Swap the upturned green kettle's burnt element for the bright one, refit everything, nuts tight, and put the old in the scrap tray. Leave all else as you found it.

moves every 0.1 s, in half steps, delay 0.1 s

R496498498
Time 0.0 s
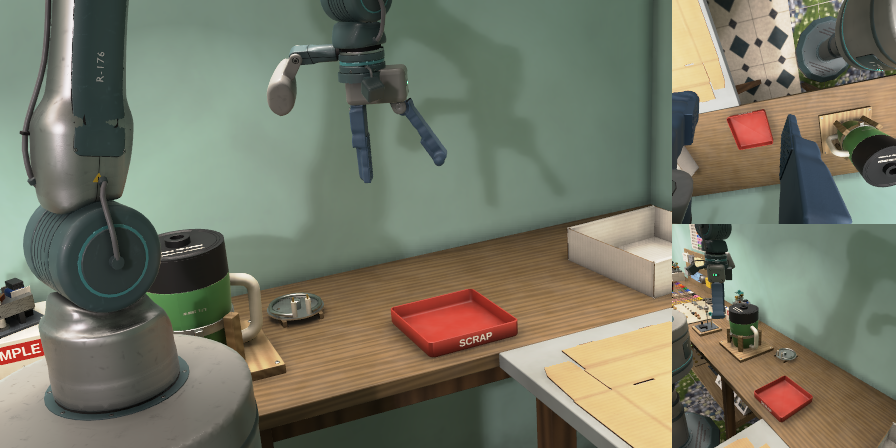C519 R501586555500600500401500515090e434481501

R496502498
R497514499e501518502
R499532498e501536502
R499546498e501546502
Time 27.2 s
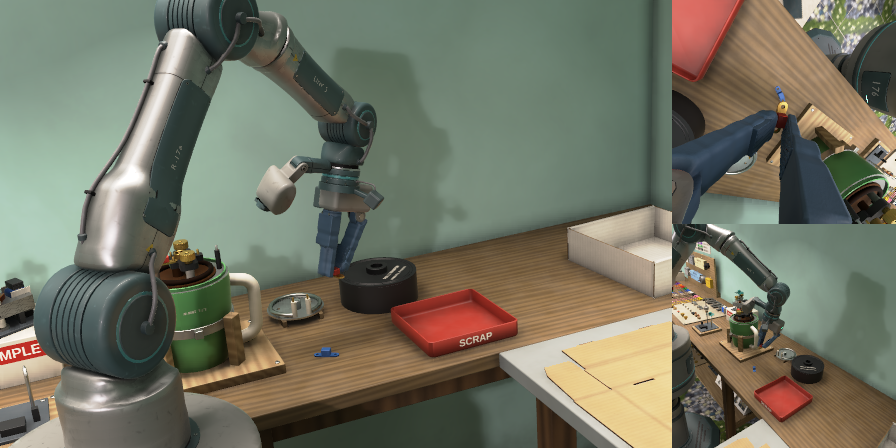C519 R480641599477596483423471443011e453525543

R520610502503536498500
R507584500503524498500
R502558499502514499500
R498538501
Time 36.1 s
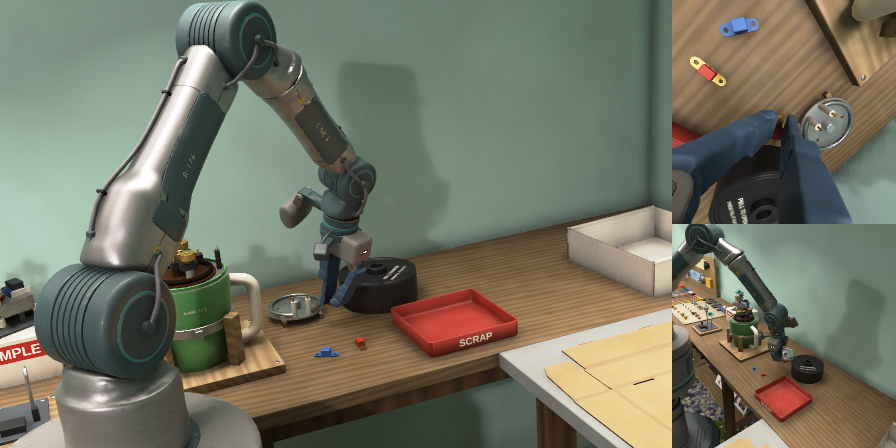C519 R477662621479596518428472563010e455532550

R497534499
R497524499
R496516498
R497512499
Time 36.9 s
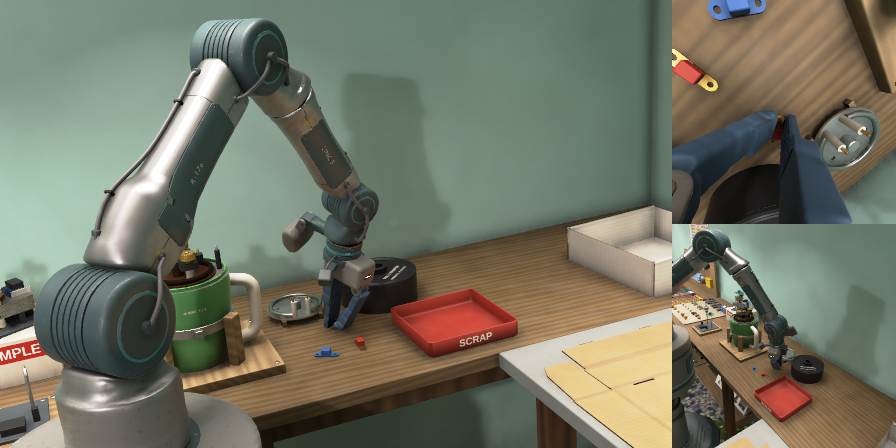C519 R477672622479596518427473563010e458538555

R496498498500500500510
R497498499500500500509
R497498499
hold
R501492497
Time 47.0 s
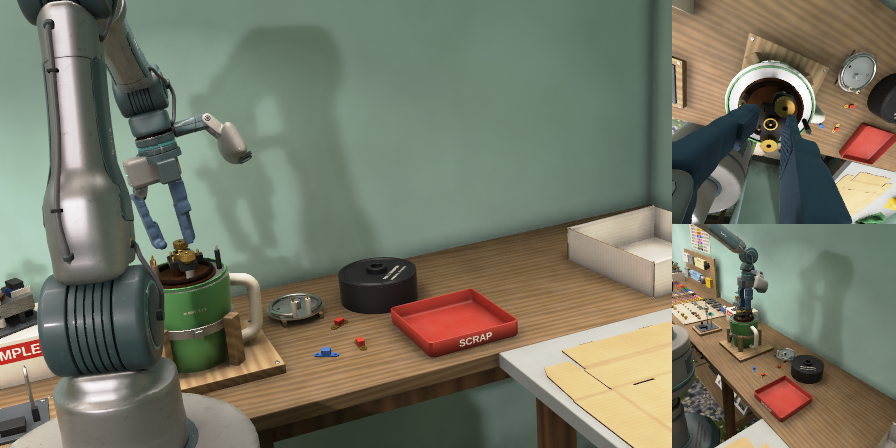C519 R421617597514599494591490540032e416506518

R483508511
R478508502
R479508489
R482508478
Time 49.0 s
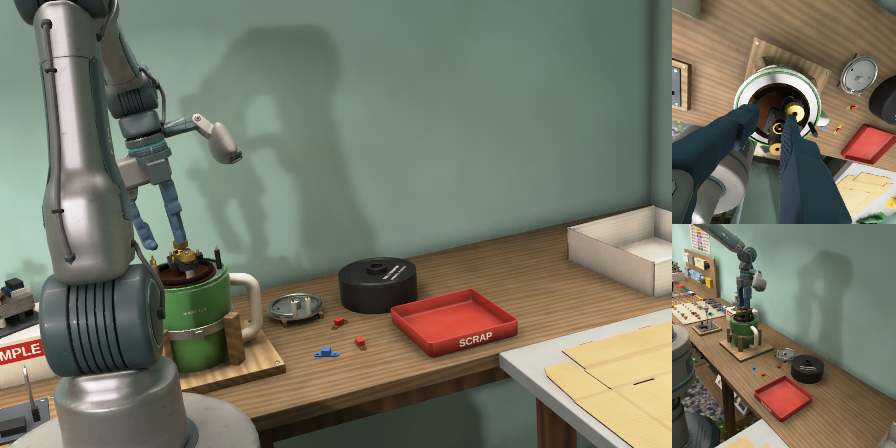C519 R418617595514599495591489540032e415505517

R524508504
R518508514
R506508520
R494508520
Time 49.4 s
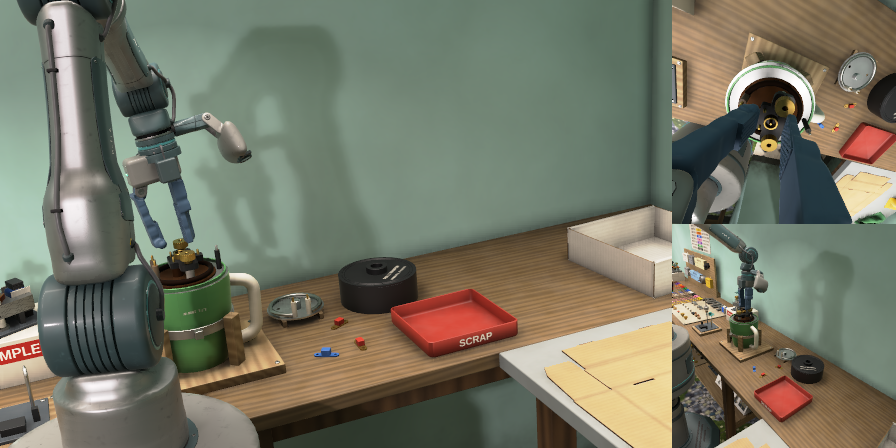C519 R421616597514599494591490540032e416506518

R483508511
R478508502
R477508491
R483508480
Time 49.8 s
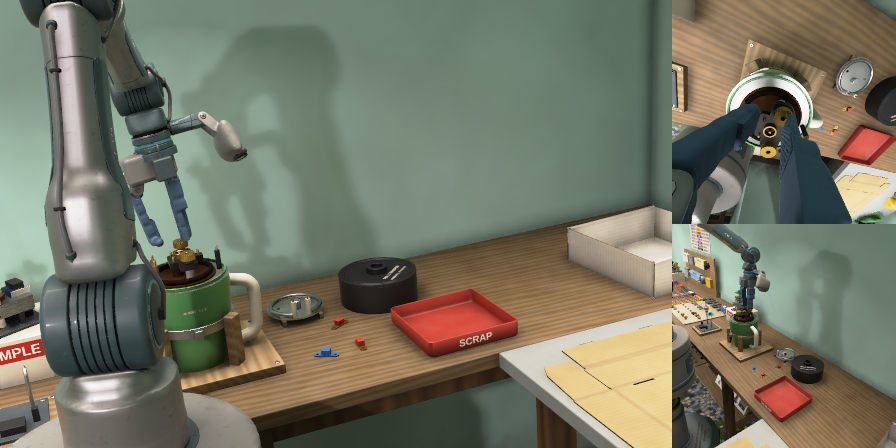C519 R419616599515599494591489540032e415506521

R495508473
R505508471
R518508479
R524508490
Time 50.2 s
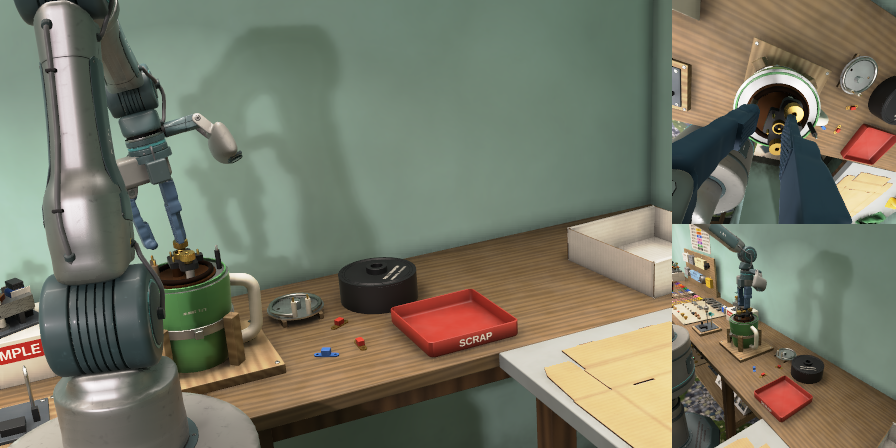C519 R418616595514599495591489540032e415505517

R525508503
R518508514
R506508517
R495510518
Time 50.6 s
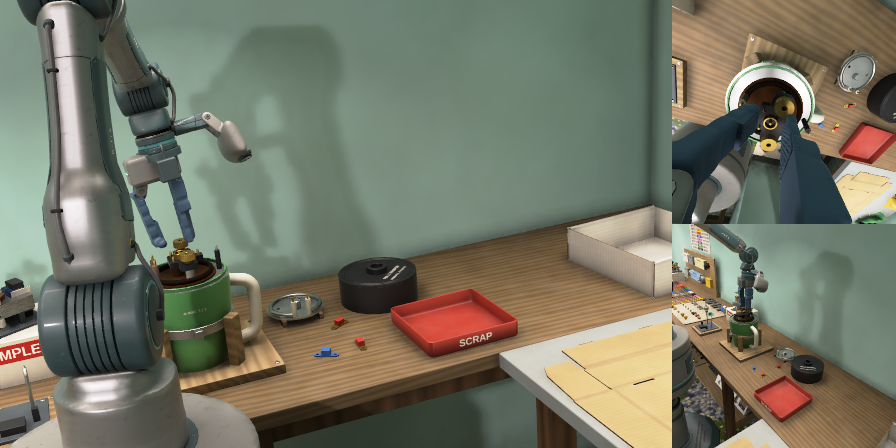C519 R421616597514599494591490540032e416506518

R492508510
hold
hold
R499508498
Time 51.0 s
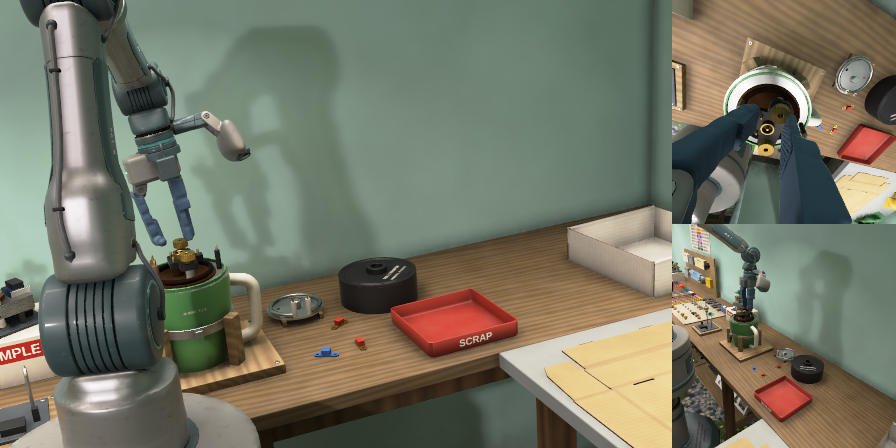C519 R420616599514599494591489540032e416506520

R497508499
R490508499
R480508498
R479508489
R484508479
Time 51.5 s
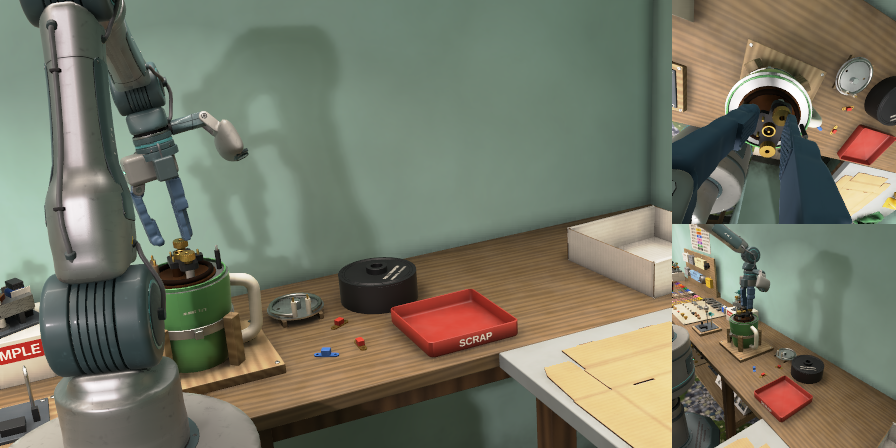C519 R419616599515599494591489540032e415506521

R494508471
R505508471
R518508479
R524508490
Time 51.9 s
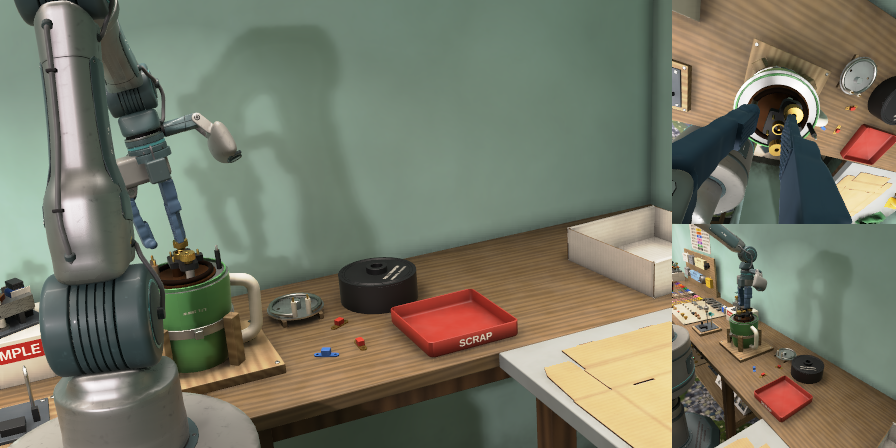C519 R417616596514599495591489540032e415505517

R525508503
R518508514
R506508520
R494508520
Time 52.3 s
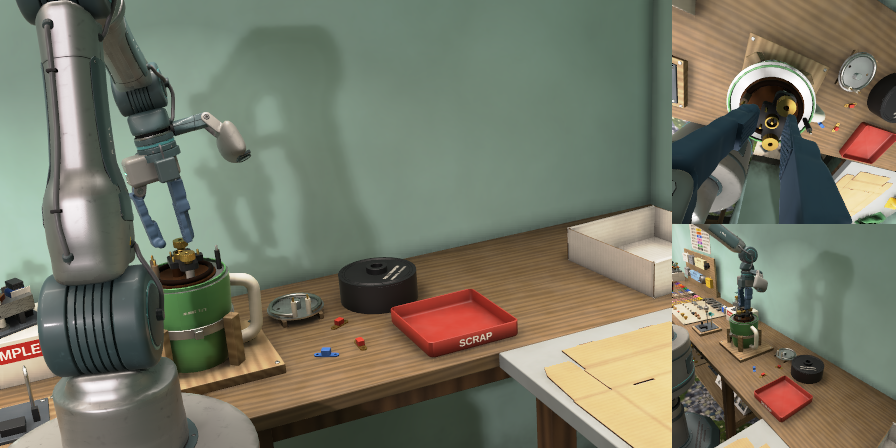C519 R421616596514599494591490540032e416505518

R483508511
R478508502
R478508488
R483508477
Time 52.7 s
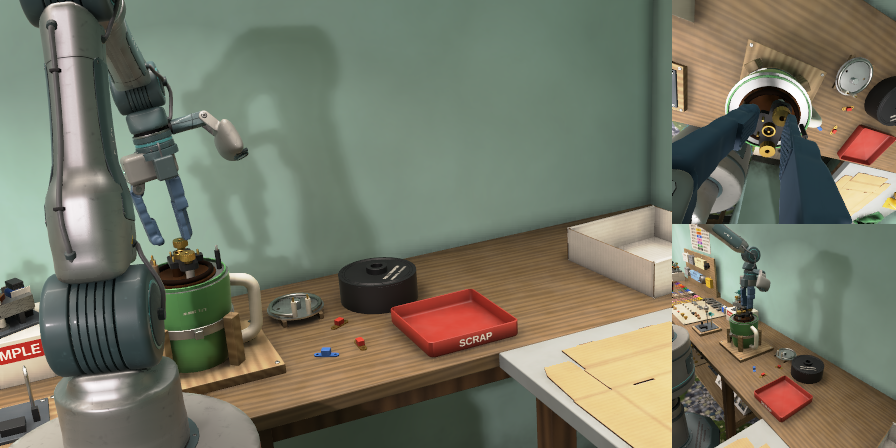C519 R419616599514599494591489540032e415506521

R496508472
R508508471
R518508479
R524508490
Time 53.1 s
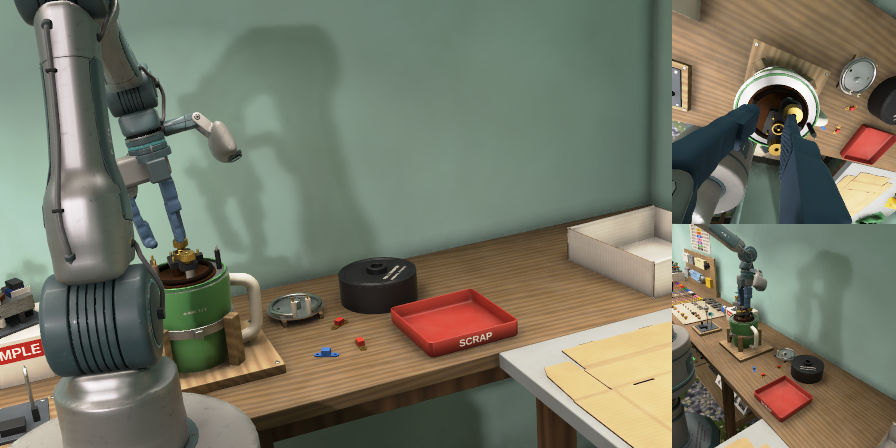C519 R417616596514599495591489540032e415505517

R523508502
R516508511
R505508511
R494508506
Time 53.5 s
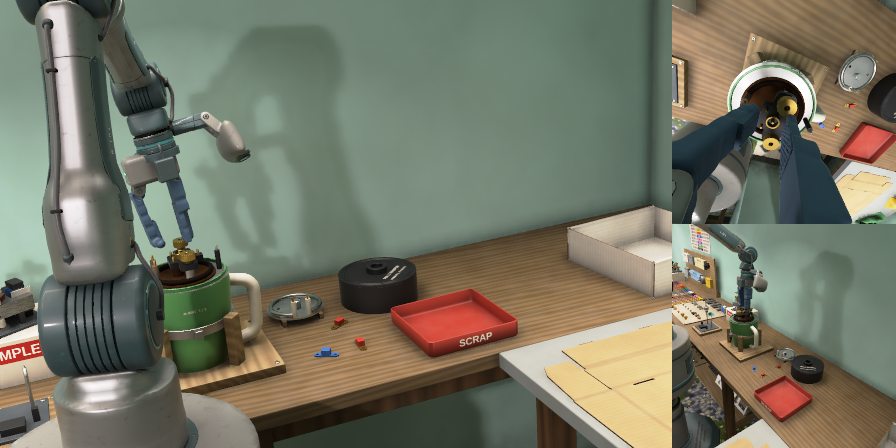C519 R421616596514599494591490540032e416505518

R488506500
R486506497
R489498497
R494490499500498504500
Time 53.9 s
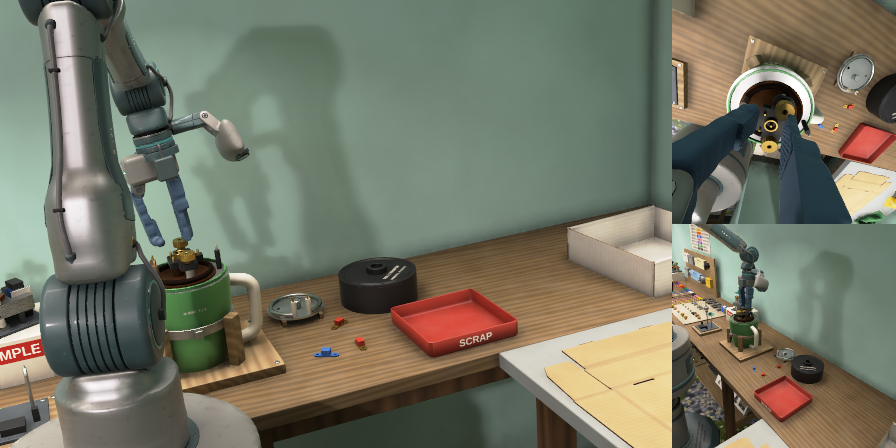C519 R420616597514599494591489540032e416506519

R505490516506500517500
R514496529513500528500
R513500525511500521500
hold
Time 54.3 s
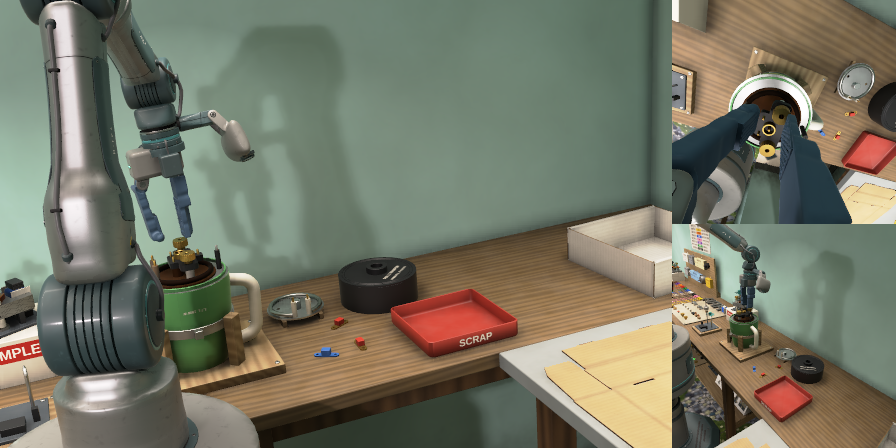C519 R420615600504600498592497540032e418506518

R500498500
hold
hold
R500506496
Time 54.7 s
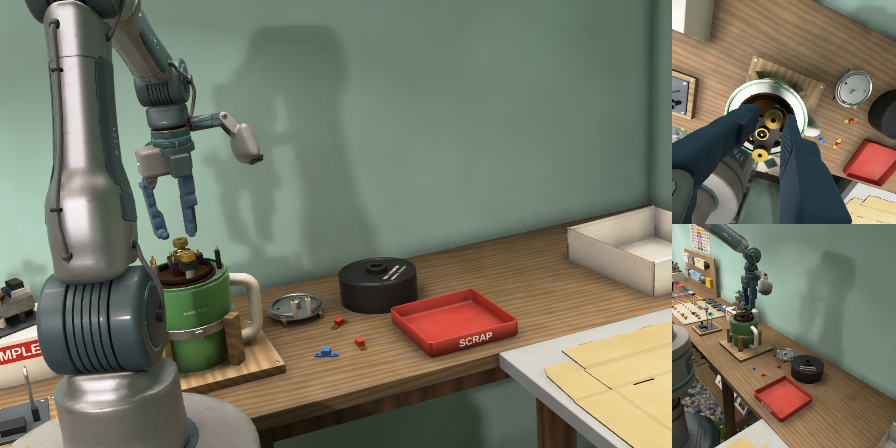C519 R421615602500600500592500540032e418506518

R498512497
R498516497
R499516498500502500500
R498514497
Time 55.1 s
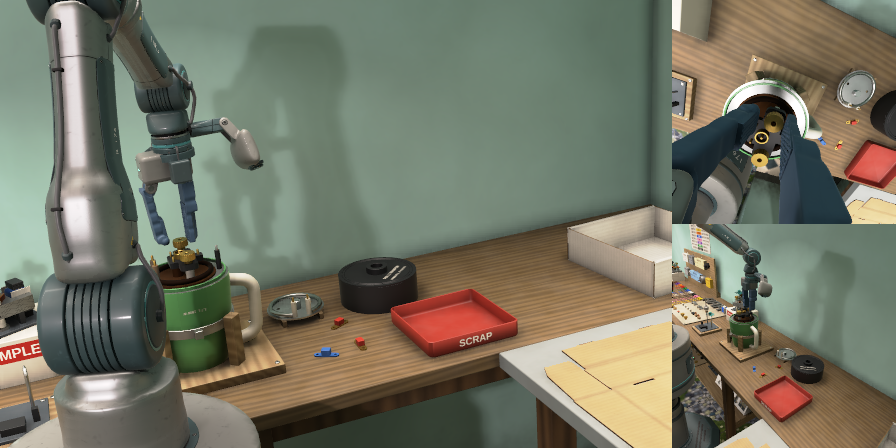C519 R421618602500600500592499540032e418506519

R497508495
hold
R498500497
R498500497500500500468
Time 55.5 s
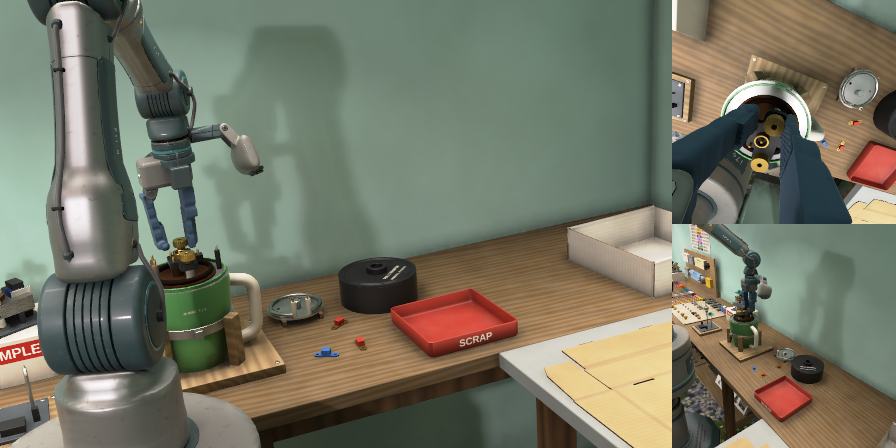C519 R420620602500600500592499539032e418506520

hold
hold
R499498498
hold
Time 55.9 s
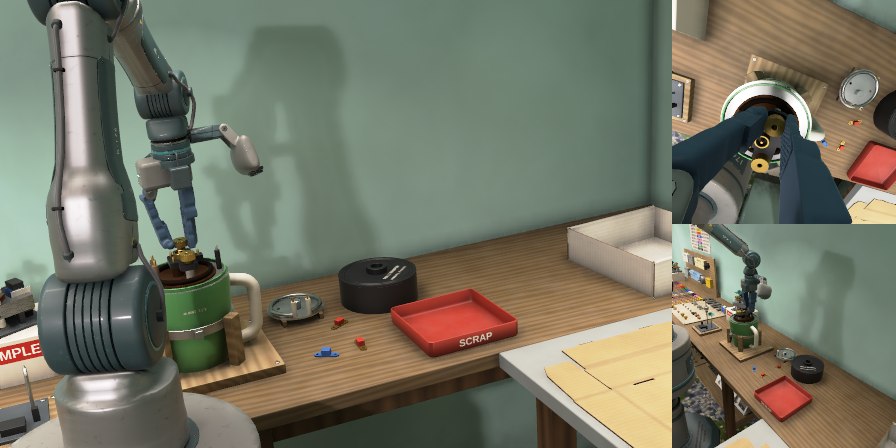C519 R420620601501600500592499539022e418506520

hold
R498498501499478503500
R497498502499452503500
R495498503501430502500
R493496504501416502500
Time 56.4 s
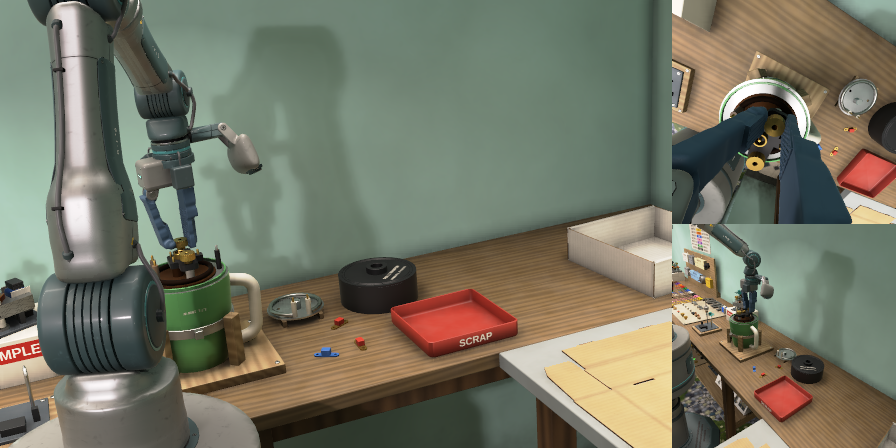C519 R420620602501600500584500554022e418506521

R492496503499410503500
R492496503499408503500
R491498501500408500500
R490496499500408500500
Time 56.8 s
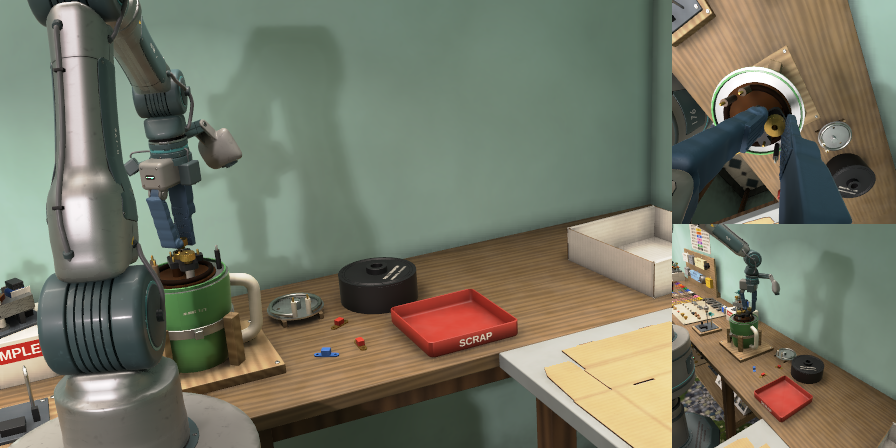C519 R419620603500600500535500593022e418507522

R490496499501408502500
R491496496499408503500
R490496495501408502500
R491496494500408500500
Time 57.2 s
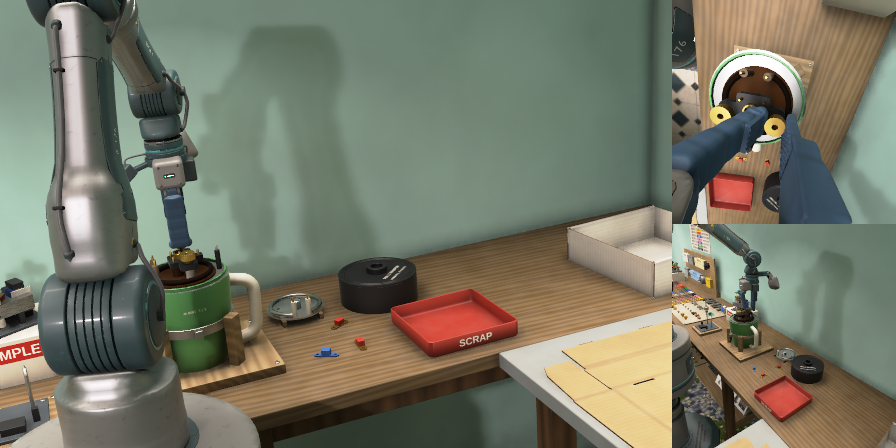C519 R417620603500600500469500595022e417507521

R493496493498410501500
R495498492498410501500
R495498492499408503500
R495496489501408502500
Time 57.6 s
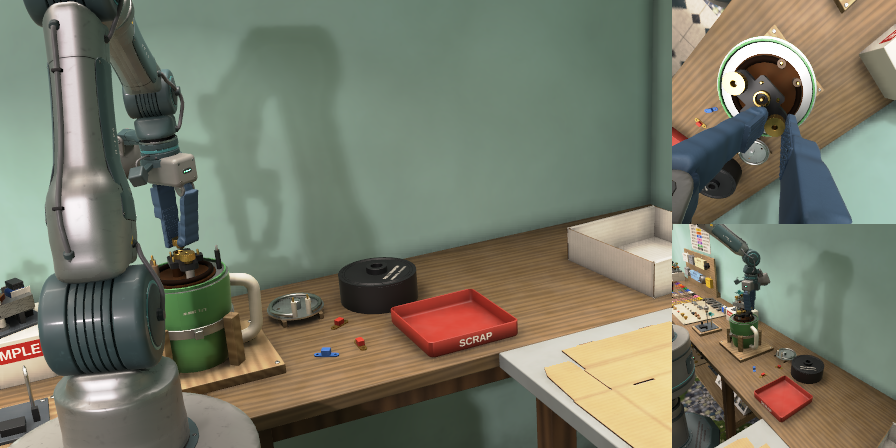C519 R415620602501600500417501556022e417506521

R498496489500408500500
R498496489500414500500
R500496493498446501500
R501498494498480501500
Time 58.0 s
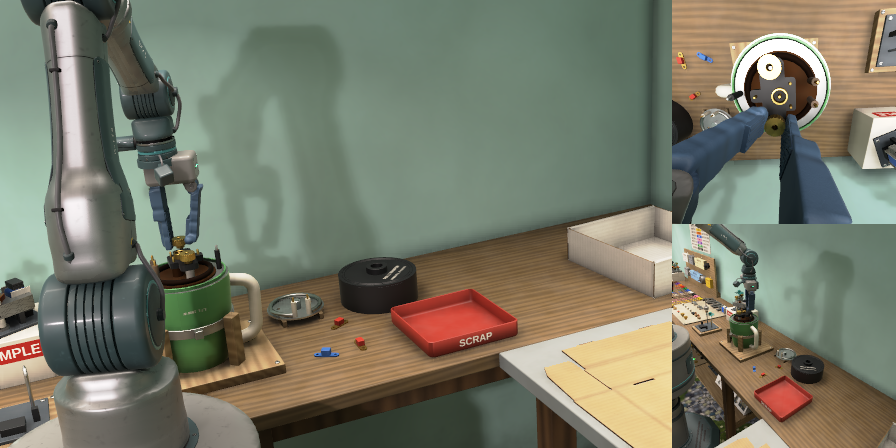C519 R415619600500600501400500493022e417506519

hold
hold
R501484497
R503468498502498499500
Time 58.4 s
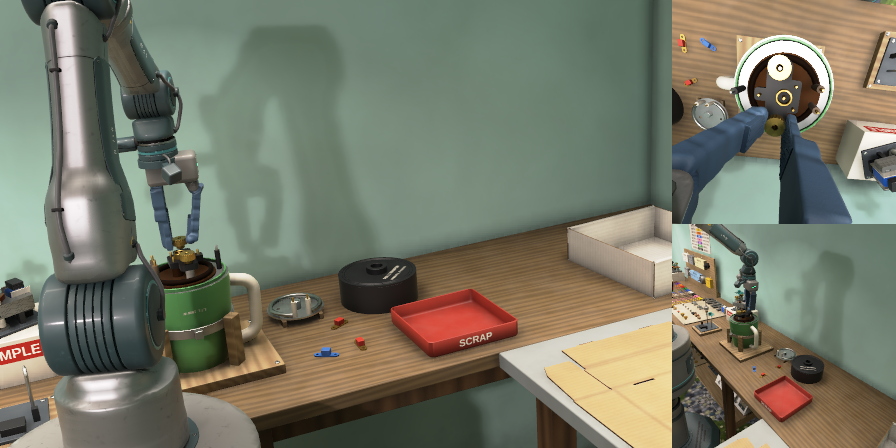C519 R415619600500600500401500484022e417506519

R522456498500492500500
R549454500500482500500
R590466500500468500500
R623486500500452500500
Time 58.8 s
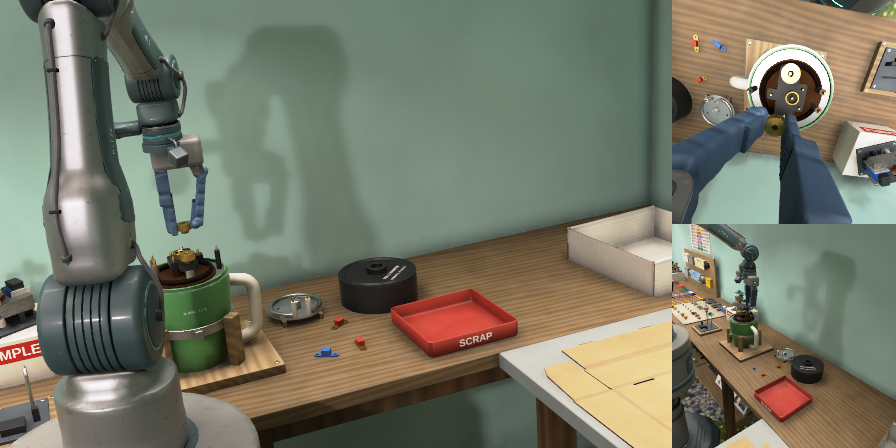C519 R419612600500600500403500477022e418505515

R638514501500438500500
R638538501499428498500
R630560501501420497500
R620576500501416497500
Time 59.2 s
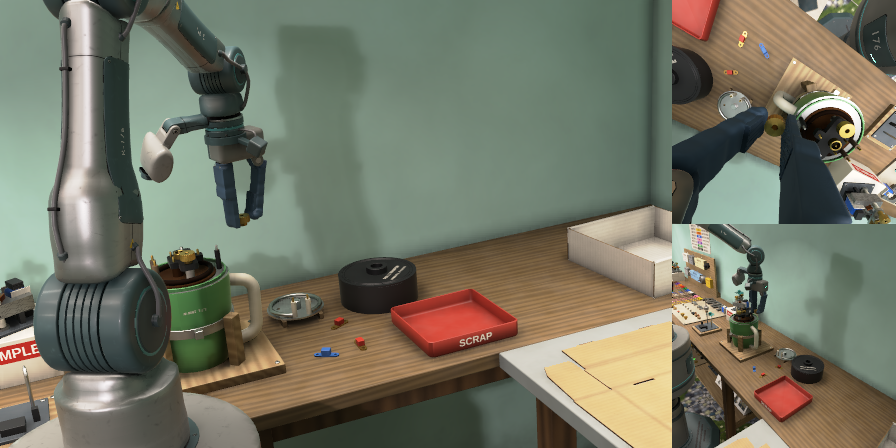C519 R446614601499600500421499439022e426506519

R605596498501416497500
R589610498501418497500
R570624498501422497500
R554630499501430497500
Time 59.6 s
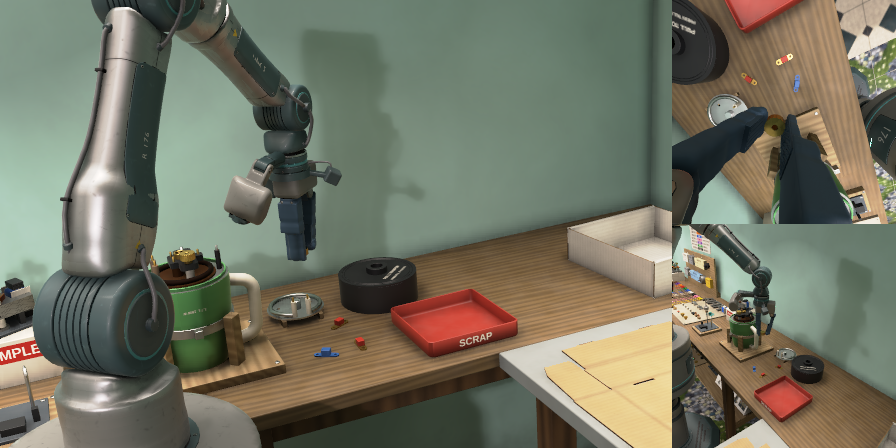C519 R469633601499600500469500405022e438513531

R534626498501442497500
R518614498502456499500
R506586498502470499500
R501560497502484499500
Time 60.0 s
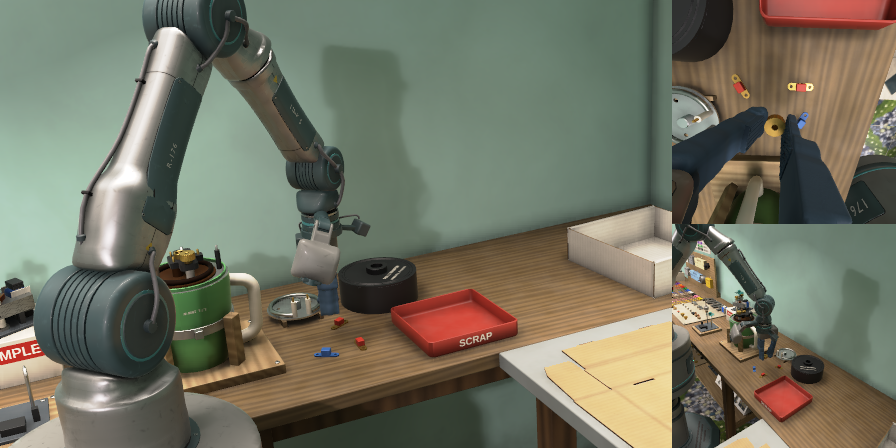C519 R478659601499600500512500401022e448524545

R498536497501492497500
R496524498
R497516499500500500500
R497512499
